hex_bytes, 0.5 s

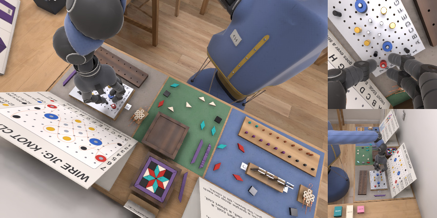R -168 551 237, 0 100 -1, 91 0 42, 17, tips 0 -21 177, 15 19 178, -15 18 178. Base. Camera 634, 6 94 34, 100 -6 0

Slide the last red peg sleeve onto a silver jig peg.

9DB7F750D7FA802A88D3C8008008008007F4800800800800800800800
